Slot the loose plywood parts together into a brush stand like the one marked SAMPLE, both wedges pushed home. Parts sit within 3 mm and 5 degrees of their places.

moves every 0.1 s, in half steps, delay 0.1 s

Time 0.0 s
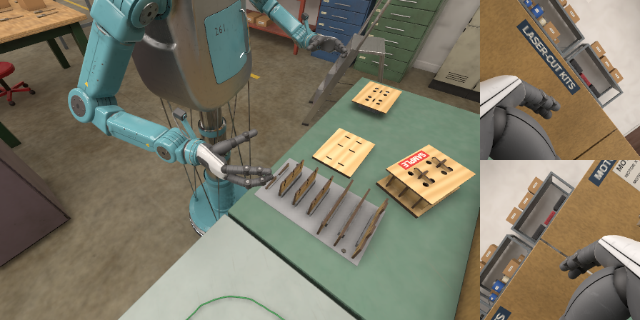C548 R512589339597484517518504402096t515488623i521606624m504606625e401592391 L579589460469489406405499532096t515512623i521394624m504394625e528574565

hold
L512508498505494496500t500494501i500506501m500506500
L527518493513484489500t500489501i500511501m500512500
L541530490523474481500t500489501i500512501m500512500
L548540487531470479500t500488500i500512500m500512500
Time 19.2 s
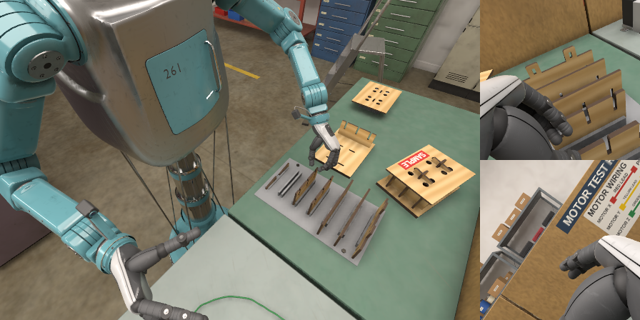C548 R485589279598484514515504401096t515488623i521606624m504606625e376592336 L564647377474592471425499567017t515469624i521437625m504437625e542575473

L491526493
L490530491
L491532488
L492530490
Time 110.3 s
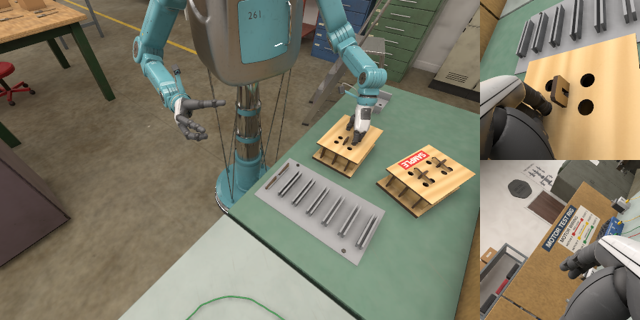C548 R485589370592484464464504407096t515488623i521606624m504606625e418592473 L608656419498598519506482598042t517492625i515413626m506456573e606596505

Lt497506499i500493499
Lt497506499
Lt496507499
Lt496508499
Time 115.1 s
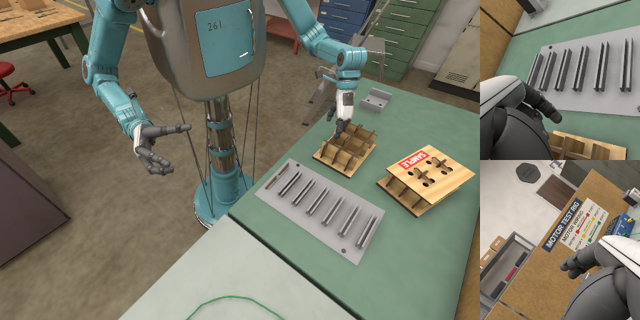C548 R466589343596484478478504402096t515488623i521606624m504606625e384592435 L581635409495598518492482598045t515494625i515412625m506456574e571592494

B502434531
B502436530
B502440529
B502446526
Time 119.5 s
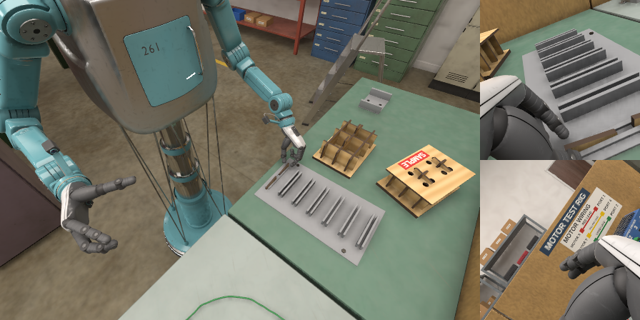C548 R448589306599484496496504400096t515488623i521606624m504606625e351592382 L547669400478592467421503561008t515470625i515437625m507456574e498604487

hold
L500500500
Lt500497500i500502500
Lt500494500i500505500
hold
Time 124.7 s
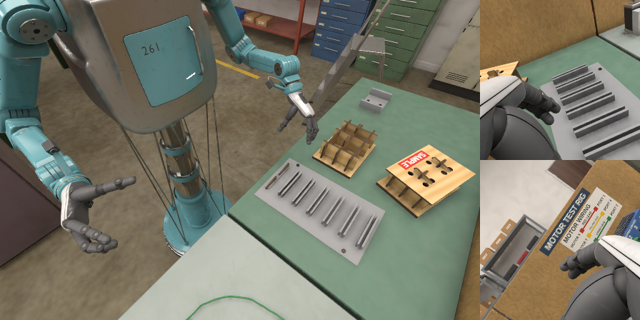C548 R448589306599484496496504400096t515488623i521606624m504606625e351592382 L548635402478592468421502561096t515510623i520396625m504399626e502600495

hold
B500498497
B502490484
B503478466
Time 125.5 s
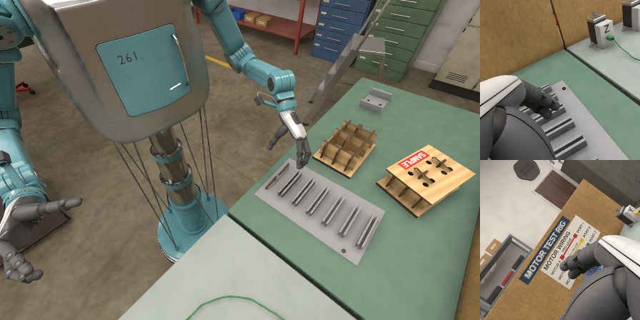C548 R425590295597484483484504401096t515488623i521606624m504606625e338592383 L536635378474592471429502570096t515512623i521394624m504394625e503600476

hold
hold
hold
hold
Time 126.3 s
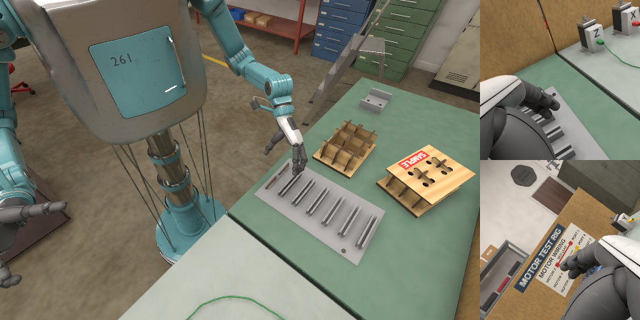C548 R419589293597484480480504402096t515488623i521606624m504606625e335592384 L533635372473592472432502573096t515512623i521394624m504394625e502600471

hold
L531498510503498492500t500491502i500510502m500504500
L565498522508498482500t500485502i500515502m500510500
L594500534514496474500t500484501i500515501m500512500
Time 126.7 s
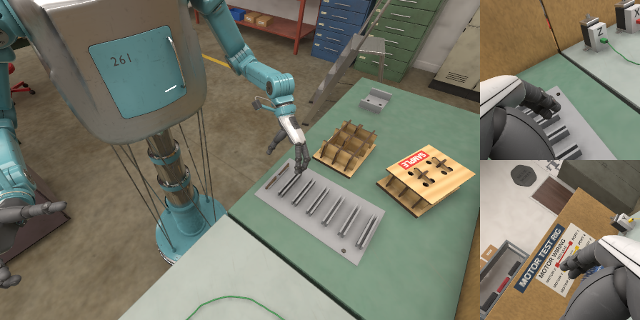C548 R419589293597484480480504402096t515488623i521606624m504606625e335592383 L535635373475593472431503573096t515510623i521396624m504395625e503600471

L611500541518494469500t500489500i500511500m500512500
L617498548519494467500t500491500i500511500m500512500
L614498554523494469500t500489500i500511500m500512500
L611498559527494471500t500488500i500511500m500512500
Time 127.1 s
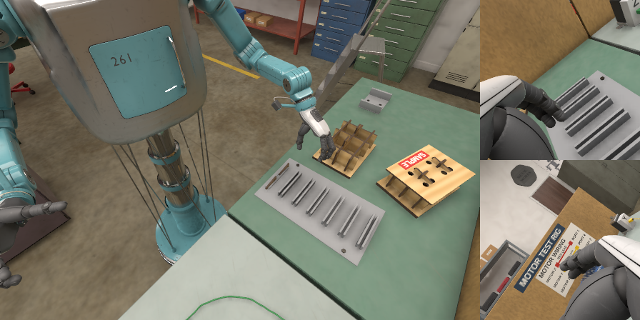C548 R419589293597484480480504402096t515488623i521606624m504606625e335592383 L561635383498599485430510571063t515492625i521416626m504412625e511595472

L608500565530494471500t500490500i500512500m500512500
L605500570534494472500t500491500i500513500m500512500
L602502573538494474500t500491500i500512500m500512500
L599502573540494478500t500490500i500506500m500512500
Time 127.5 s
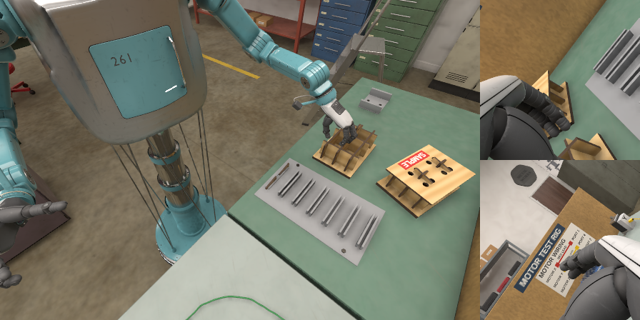C548 R419589293597484480480504402096t515488623i521606624m504606625e335592383 L584635398519598509429507570035t515479625i521431626m504427625e520590473

L591508569538494483500t500494500i500504500m500505500
L558536545526496487500t500495500m500504500
L524562519512498495500t500497499i500503499m500501499
L503562503t501493498i500505498m500503499
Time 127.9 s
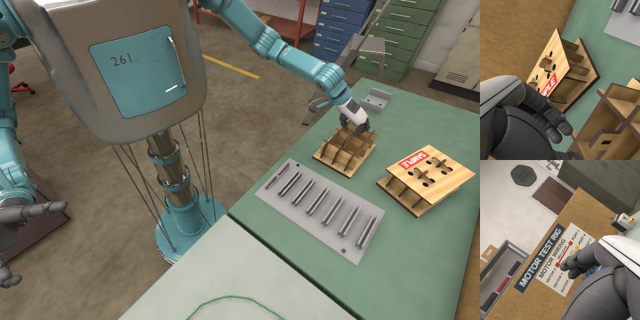C548 R419589293597484480480504402096t515488623i521606624m504606625e335592383 L600640411528591531427499568020t515471625i521437626m504436626e525586470

L497544500t500498500i500500499m500501500
L497524497i500498500
Li500497501
L500500500t500501500i500499501
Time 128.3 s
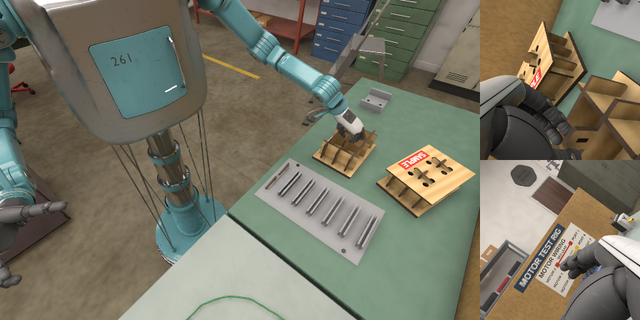C548 R419589293597484480480504402096t515488623i521606624m504606625e335592383 L600648411528591532427499568016t515468624i521438624m504437625e524588467

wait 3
L503508503
L507518505501502499500
L509526508
L511530509499502499500
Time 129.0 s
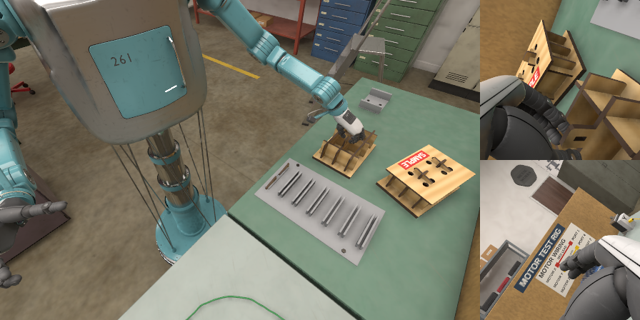C548 R419589293597484480480504402096t515488623i521606624m504606625e335592383 L601649412528591532427499568017t515469624i521437625m504437625e524589466

L511530509
L509530510
L508524509
L505520506
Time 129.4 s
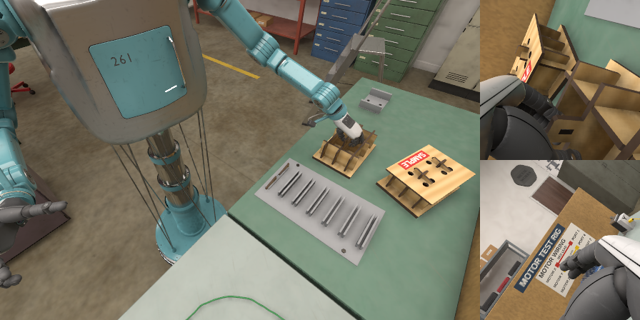C548 R419589293597484480480504402096t515488623i521606624m504606625e335592383 L603656414529591531428500569017t515469624i521437625m504437625e523589464

L503510503
hold
hold
Lt500495500i500505500m500505500
hold
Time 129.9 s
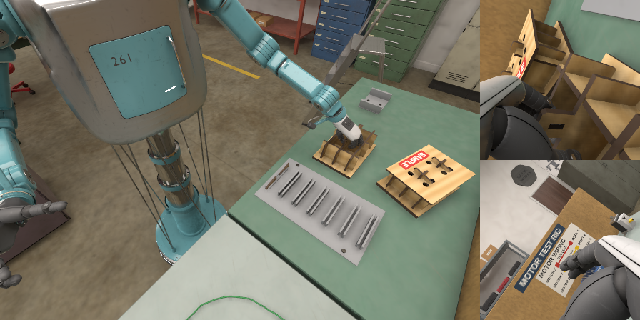C548 R419589293597484480480504402096t515488623i521606624m504606625e335592383 L604658414529591531428500569017t515469624i521437625m504437625e523590463

Lt500495500i500506500m500505500
Lt500495500i500506500m500505500
Lt500496500i500506500m500505500
Lt500495500i500506500m500505500
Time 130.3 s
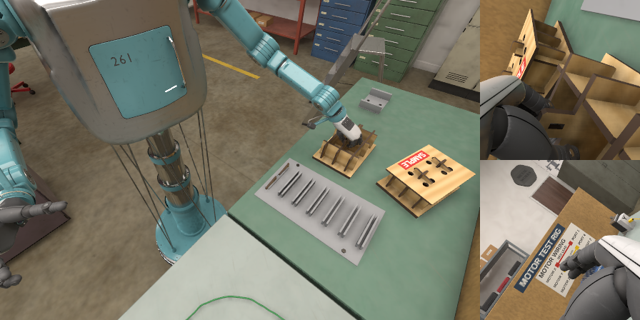C548 R419589293597484480480504402096t515488623i521606624m504606625e335592383 L604658414529591531428500569005t515464624i521444626m504443626e523589463

Lt500498499i500503499m500501499
Lt500493497i499505497m500501498
Lt501490496i499507496m500502498
hold
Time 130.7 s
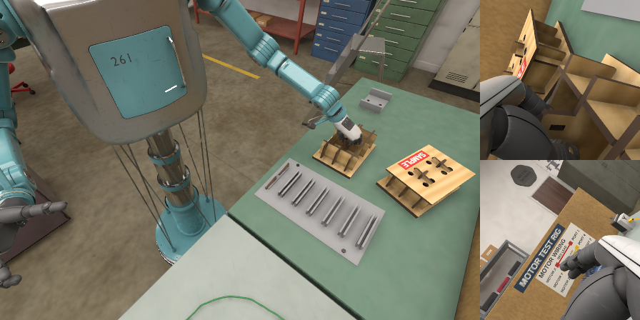C548 R419589293597484480480504402096t515488623i521606624m504606625e335592383 L604658414529591531428500569003t515463625i522446627m504445626e523589463

L500500500
hold
hold
L500496500
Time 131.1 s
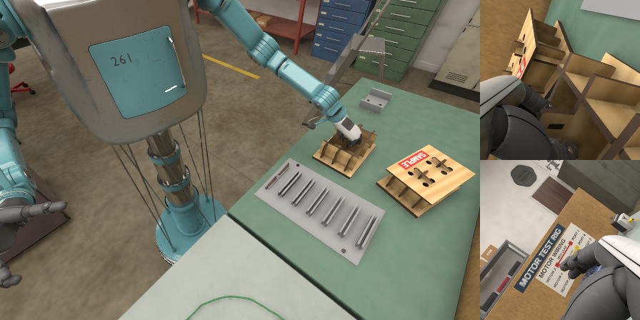C548 R419589293597484480480504402096t515488623i521606624m504606625e335592383 L604658415529591531428500569002t515462624i521446626m504445625e523590463

L500494500
L500492500
L499492499
hold
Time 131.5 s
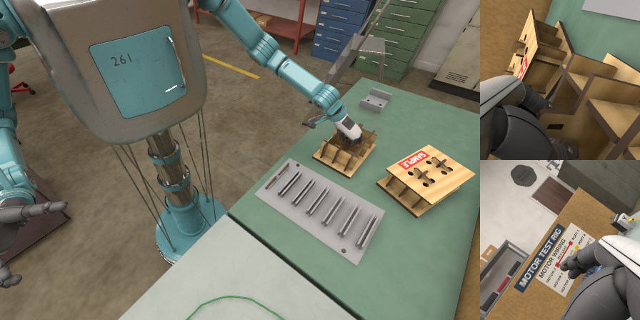C548 R419589293597484480480504402096t515488623i521606624m504606625e335592383 L604657415529591531428500569002t515462624i521446626m504445625e523589464

L500496500
hold
hold
L500496500499502499500
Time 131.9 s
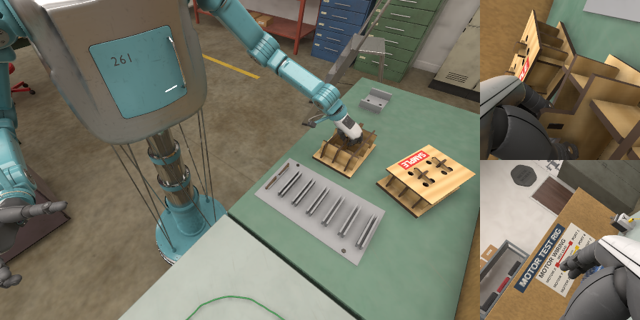C548 R419589293597484480480504402096t515488623i521606624m504606625e335592383 L604656414529591531428500569002t515462624i521446625m504445625e524589464

L500490500
L500488500497500497500
L499488499
L499492499
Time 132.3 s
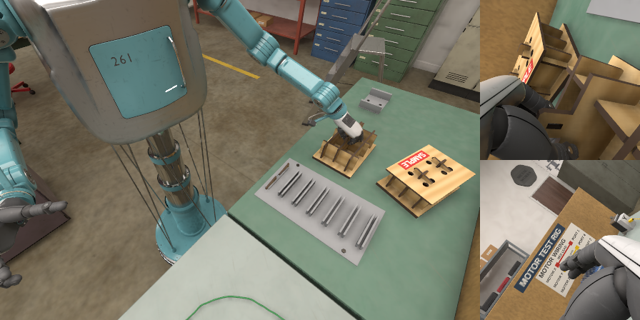C548 R419589293597484480480504402096t515488623i521606624m504606625e335592383 L604655415531590530428502570002t515462624i521446625m504445625e523589466

hold
hold
L500494500500500497500
L499490499
L499488499500500497500
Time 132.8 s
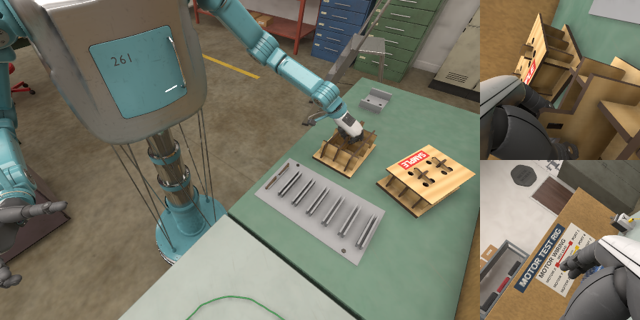C548 R419589293597484480480504402096t515488623i521606624m504606625e335592383 L604654414531590529428502569002t515462624i521446625m504445625e523589466

L497488500500500497500
hold
L500498500
hold
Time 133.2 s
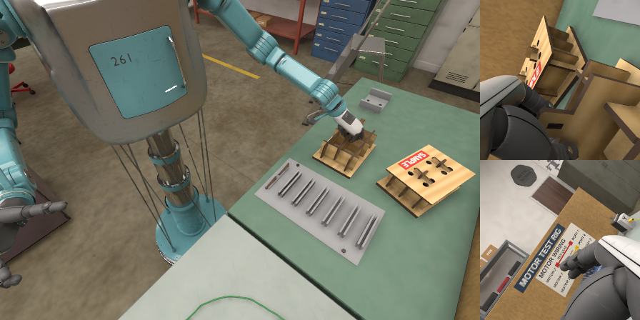C548 R419589293597484480480504402096t515488623i521606624m504606625e335592383 L604652414533590529428504569002t515462624i521446625m504445625e523589468

hold
L500494500
L500488500
L500484500
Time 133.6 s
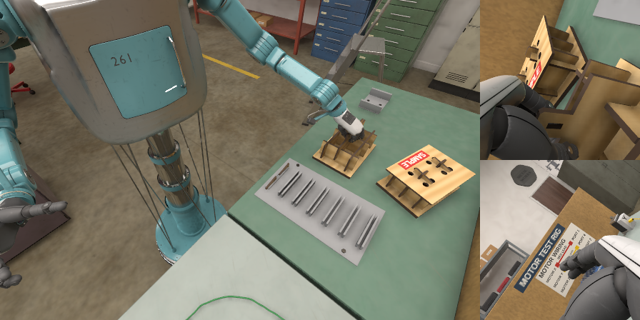C548 R419589293597484480480504402096t515488623i521606624m504606625e335592383 L604651414533590530428504569002t515462624i521446625m504445625e523589468

L500484500
L500486500
L500488500
L500492500
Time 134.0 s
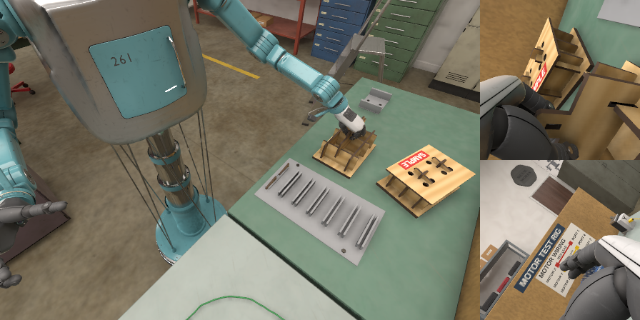C548 R419589293597484480480504402096t515488623i521606624m504606625e335592383 L604648414533590530428504569002t515462624i521446625m504445625e523588469

hold
hold
L500500500501500499500
hold
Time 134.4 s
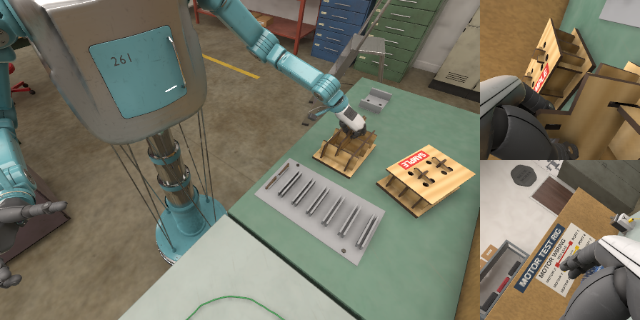C548 R419589293597484480480504402096t515488623i521606624m504606625e335592383 L604647414533590530428504569002t515462624i521446625m504444625e524588469

hold
L500494500
L500490500
L500486500501500499500
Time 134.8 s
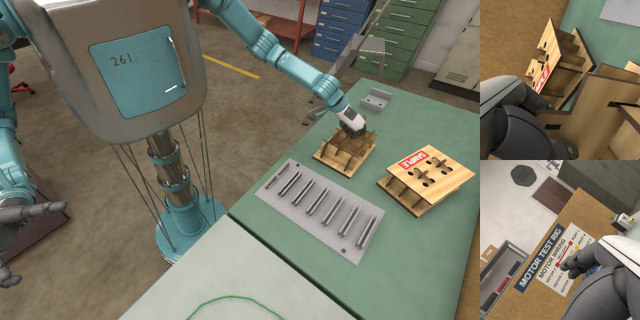C548 R419589293597484480480504402096t515488623i521606624m504606625e335592383 L604647414534589530428504569002t515462624i521446625m504444625e523588469

L499486501
L500484500502500496500
L500486500
L500486500501500499500
